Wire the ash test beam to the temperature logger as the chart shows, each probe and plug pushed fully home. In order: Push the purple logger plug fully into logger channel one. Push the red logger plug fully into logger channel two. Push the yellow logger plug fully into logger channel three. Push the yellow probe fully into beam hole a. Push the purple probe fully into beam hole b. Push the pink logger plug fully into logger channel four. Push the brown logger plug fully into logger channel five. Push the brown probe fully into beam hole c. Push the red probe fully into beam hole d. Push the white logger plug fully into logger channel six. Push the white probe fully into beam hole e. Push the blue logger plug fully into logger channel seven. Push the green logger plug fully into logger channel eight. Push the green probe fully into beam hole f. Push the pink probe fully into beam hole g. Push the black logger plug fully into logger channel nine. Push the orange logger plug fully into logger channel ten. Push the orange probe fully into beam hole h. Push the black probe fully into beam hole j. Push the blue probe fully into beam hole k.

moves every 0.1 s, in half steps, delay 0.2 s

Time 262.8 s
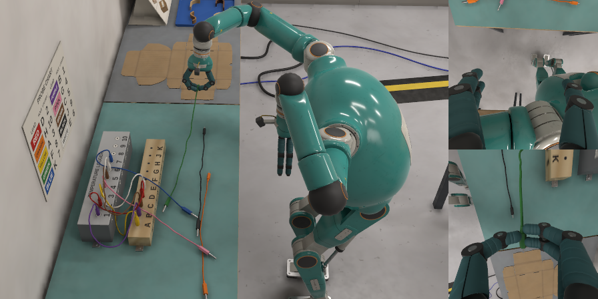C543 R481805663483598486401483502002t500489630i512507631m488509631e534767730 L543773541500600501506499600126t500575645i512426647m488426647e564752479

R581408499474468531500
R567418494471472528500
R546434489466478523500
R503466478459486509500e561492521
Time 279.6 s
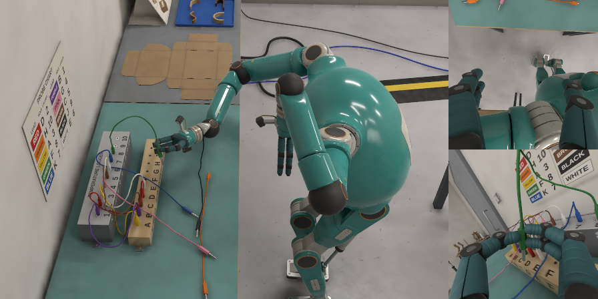C543 R446820593425487436436535568005t500488630i512510631m488510630e517813699 L543773541500600501506499600126t500575645i512426647m488426647e564752479

R459534476544516515500t500519486i500483489m500485491
R451530465532512512500
R453526466519506507500t500520485i500482488m500484490
R463520475
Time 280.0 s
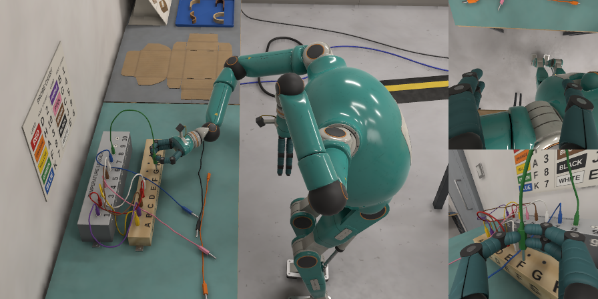C543 R438828589418498443443503582005t500488630i512510631m488510630e512806690 L543773541500600501505499600126t500575645i512426647m488426647e563752479

R475512484
R489506493
R499502498
hold
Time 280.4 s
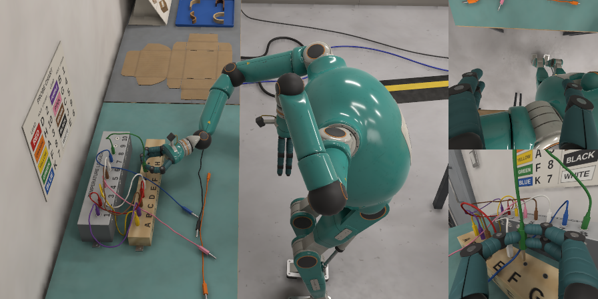C543 R433831585418500443443500582005t500488630i512510631m488510630e511808683 L543773541500600501506499600126t500575645i512426647m488426647e563752479

hold
hold
hold
R498504501502500500500
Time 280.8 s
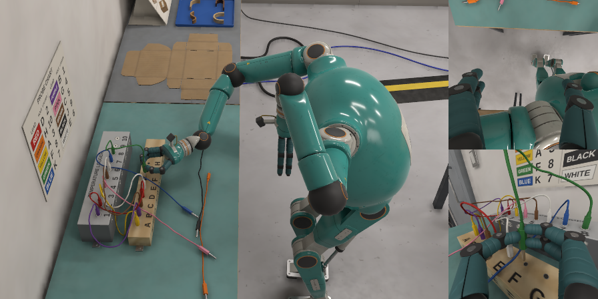C543 R433831585418500443443500582005t500488630i512510631m488510630e511808683 L543773541500600501506499600126t500575645i512426647m488426647e564752479

R498506501
R498508501502500500500
R498510500
R500510500
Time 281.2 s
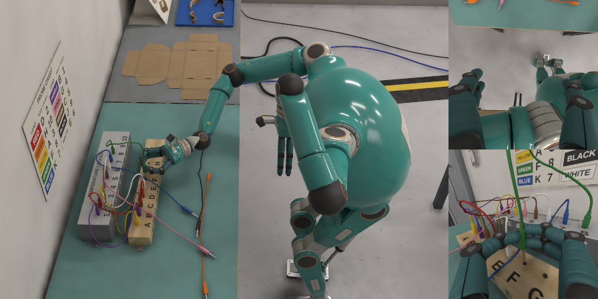C543 R432832586418500443443499582005t500488630i512510631m488510630e511808683 L543773541500600501506499600126t500575645i512426647m488426647e564752479

R500510500
R500512500
R500516498
R500520500
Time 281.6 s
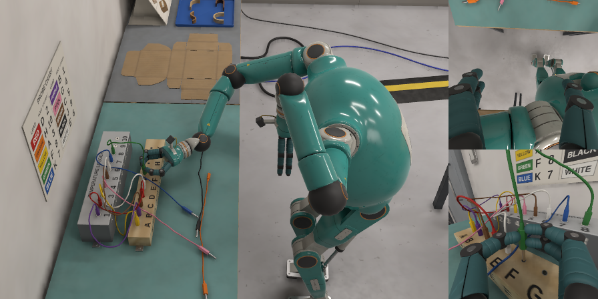C543 R432835586418500443443499582005t500488630i512510631m488510630e511810682 L543773541500600501505499600126t500575645i512426647m488426647e564752479

R500520500
R500522500
R500528500
R500526500
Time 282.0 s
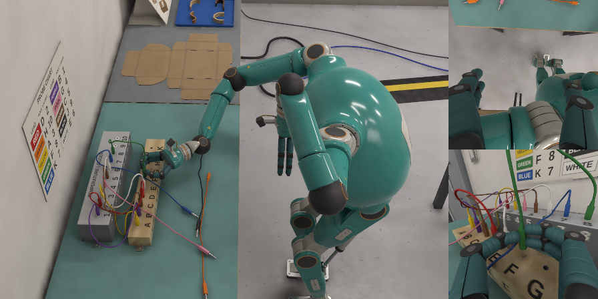C543 R432838586417500444444499583005t500488630i512510631m488510630e512812681 L543773541500600501506499600126t500575645i512426647m488426647e564752479

R502530500
R500534500
R500530500
R500522500t500521484i500481488m500483489
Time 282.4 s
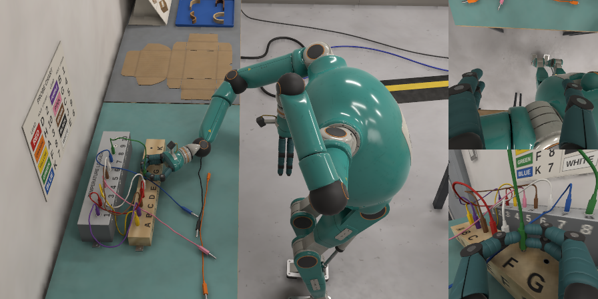C543 R432842586417500444444499583005t500488630i512510631m488510630e513815680 L543773541500600501505499600126t500575645i512426647m488426647e564752479

R500524500
hold
hold
hold
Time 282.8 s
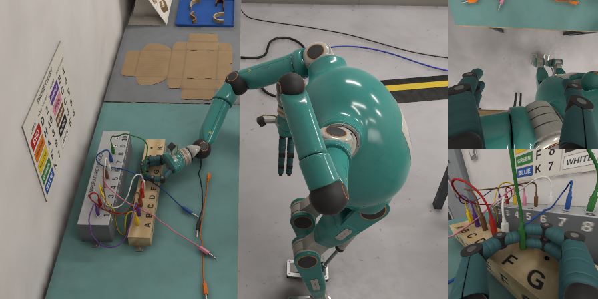C543 R432842586417499444444499583005t500488630i512510631m488510630e513815680 L544773541500600501506499600126t500575645i512426647m488426647e564752479

hold
hold
hold
hold
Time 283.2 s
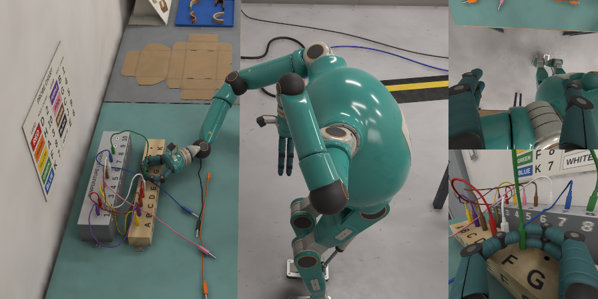C543 R432842586417499444444499583005t500488630i512510631m488510630e513815680 L543773541500600501506499600126t500575645i512426647m488426647e564752479

hold
hold
hold
hold
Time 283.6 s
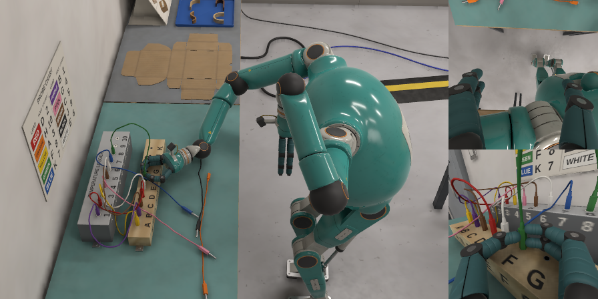C543 R432842586417499444444499583005t500488630i512510631m488510630e513815680 L543773541500600501505499600126t500575645i512426647m488426647e564752479

hold
hold
hold
hold
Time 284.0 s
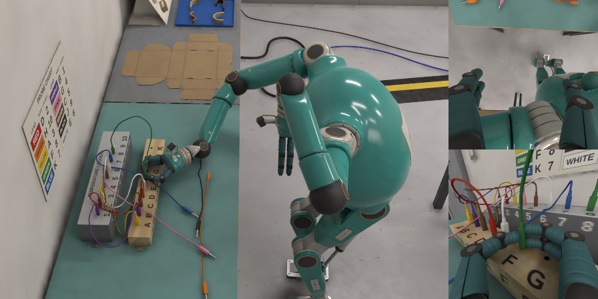C543 R432842586417499444444499583005t500488630i512510631m488510630e513815680 L543773541500600501506499600126t500575645i512426647m488426647e564752479

hold
hold
hold
hold
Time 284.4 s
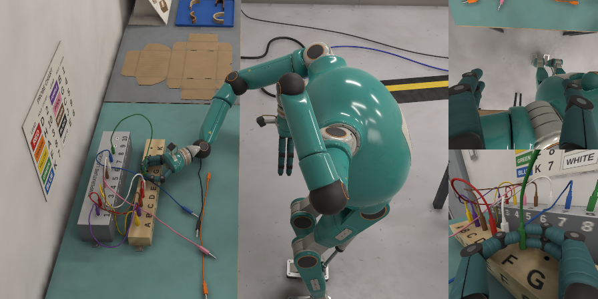C543 R432842586417499444444499583005t500488630i512510631m488510630e513815680 L544773541500600501506499600126t500575645i512426647m488426647e564752479

R500516500t500519485i500483489m500484490
R500510500t500510492i500492494m500493495
R500504500t500498498i500504498m500504499
R500502500t500492500i500509499m500509500
R500500500t500491500i500510500m500510500
Rt500492501m500508501
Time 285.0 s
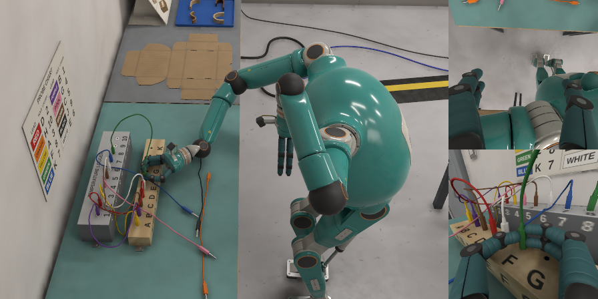C543 R432842586417500444444499583007t500487629i512511630m488512630e513814680 L543773541500600501505499600126t500575645i512426647m488426647e563752479

Rt500497501i500503501m500503501
R502500500
R509500506t500501500m500499500
R519498515
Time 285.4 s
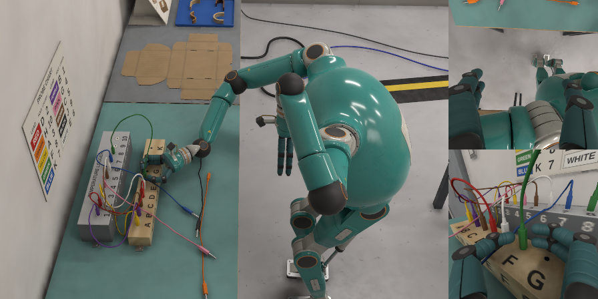C543 R432842586417500444444499583024t500479630i512520631m488520631e513814681 L543772541500600501506499600126t500575645i512426647m488426647e564752479

R533490525
R542478531
R549456535
R555432538e498446561
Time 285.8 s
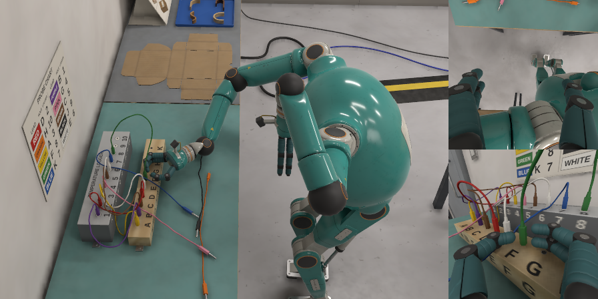C543 R437840590417500444444499583023t500480629i512520631m488519631e514812688 L543773541500600501506499600126t500575645i512426647m488426647e564752479

R555412538e491414555
R553400537e491392547
R547396534e496390540
R542400531e504394534
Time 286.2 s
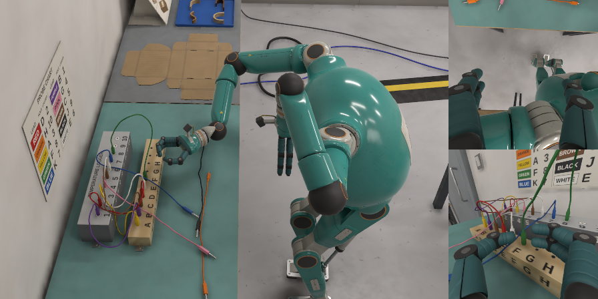C543 R449824597418500443443499582022t500480629i512520631m488519631e512795701 L543773541500600501505499600126t500575645i512426647m488426647e564752479

R535418525e508410525
R524438518e510436519
R512468509
R503490503
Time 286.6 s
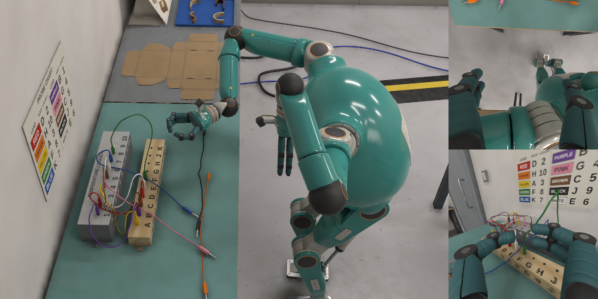C543 R458804603418500443443499582022t500480629i512520631m488519631e514776707 L543773541500600501506499600126t500575645i512426647m488426647e564752479

R500498500500502500500
hold
hold
hold
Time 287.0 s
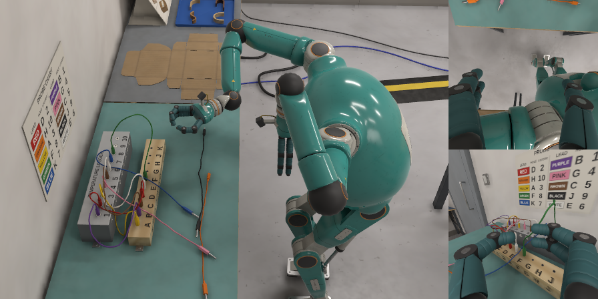C543 R459802604417500444444499583022t500480629i512520631m488519631e514775707 L543773541500600501505499600126t500575645i512426647m488426647e564752479

B500503500
B500508500
B500514500
B500519500
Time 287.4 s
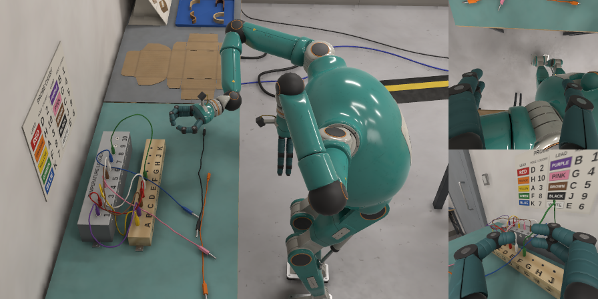C543 R459802603417500444444499583022t500480629i512520631m488519631e514775705 L543772540500600501506499600126t500575645i512426647m488426647e563752478

B500524500
B500528500
B500531500
B500533500
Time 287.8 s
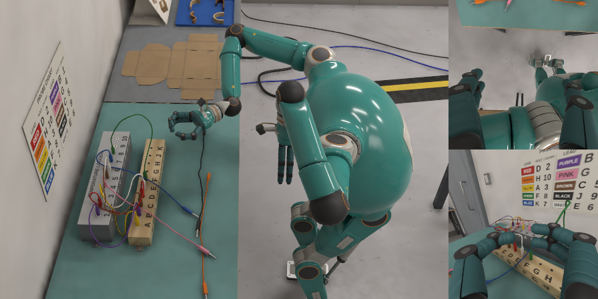C543 R459802593417500444444499583022t500480629i512520631m488519631e514775695 L543773530500600501506499600126t500575645i512426647m488426647e563752468

B500535499
B500536499
B500536500
B500535500
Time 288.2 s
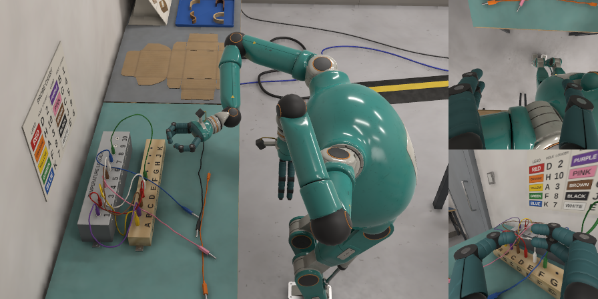C543 R458802578417500444444499583022t500480629i512520631m488519631e513775681 L542773515500600501506499600126t500575645i512426647m488426647e562752453

B500533500
B500530500
B501526500
B501522500
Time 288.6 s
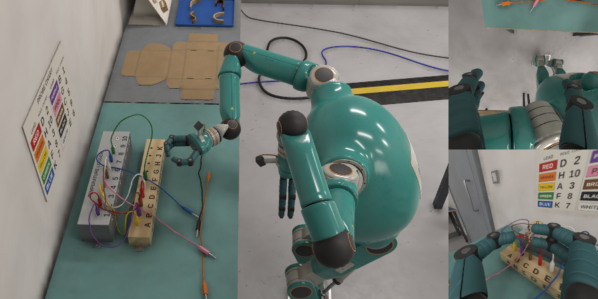C543 R457802563417500444444499583022t500480629i512520631m488519631e512775666 L541773500500600501506499600126t500575645i512426647m488426647e561752438

B500517500
B500512500
R501500502 B500506500
hold
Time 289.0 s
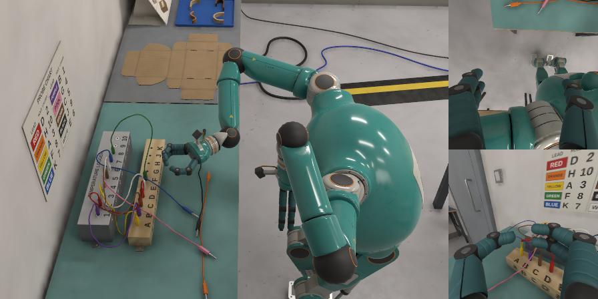C543 R457802555417500444444499583022t500480629i512520631m488519631e512775658 L540773492500600501506499600126t500575645i512426647m488426647e561752430

hold
hold
hold
hold
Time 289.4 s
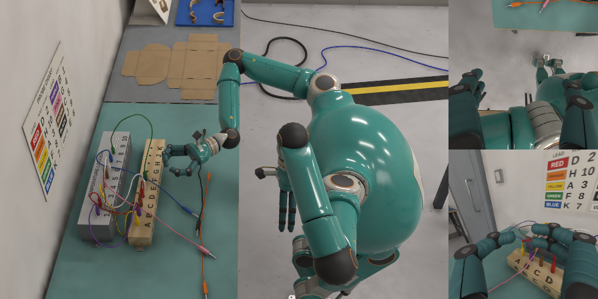C543 R457802555417500444444499583022t500480629i512520631m488519631e512775658 L540773492500600501506499600126t500575645i512426647m488426647e561752430

R512508484499502487500
R525516465496506472500
R537524447496510458500e476458428
R544532439500516449500e475448409
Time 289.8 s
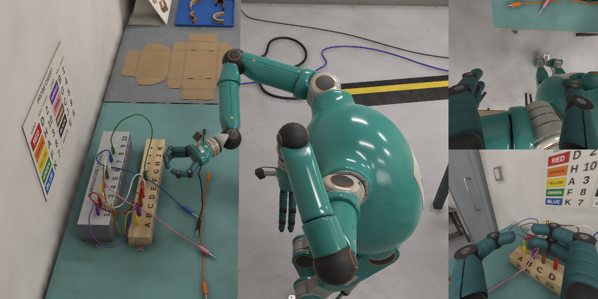C543 R459804552417507445446506584022t500480629i512520631m488519631e510774654 L540773492500600501506499600126t500575645i512426647m488426647e561752430

R547536435505522444500e478458396
R544542437510526441500e484470389
R541542442514532442500e490474387
R538542445516536442500
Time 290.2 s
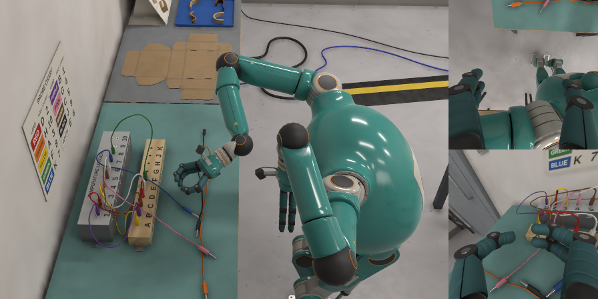C543 R469812538419542458465523591022t500480629i512520631m488519631e505765633 L540773492500600501506499600126t500575645i512426647m488426647e560752430

R535540449516538444500
R532538454513540446500
R526538461509542447500
R520540468506544448500
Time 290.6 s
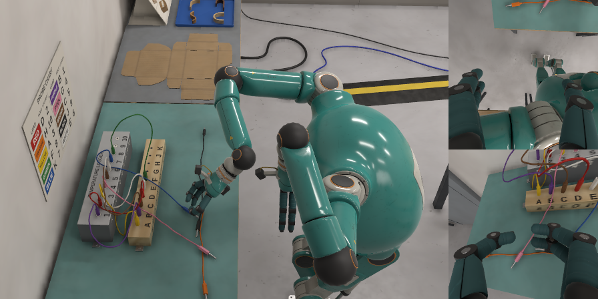C543 R476822527437576485501520598022t500480629i512520631m488519631e505764609 L540773492500600501506499600126t500575645i512426647m488426647e561752430

R514542475502544449500
R512542476499544452500
R509544480498542456500
R509544482499538463500
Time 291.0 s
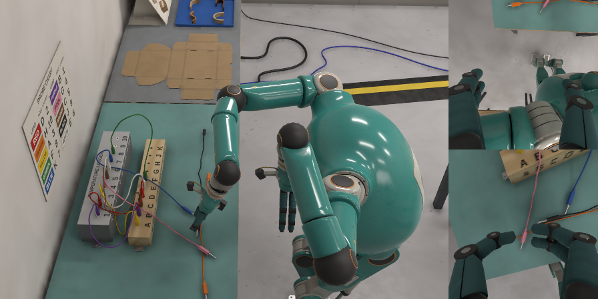C543 R481831521469595503539510591022t500480629i512520631m488519631e508772594 L540773492500600501506499600126t500575645i512426647m488426647e561752430

R508540483498528473500
R508532485498518483500
R504518493498510491500
R502506499
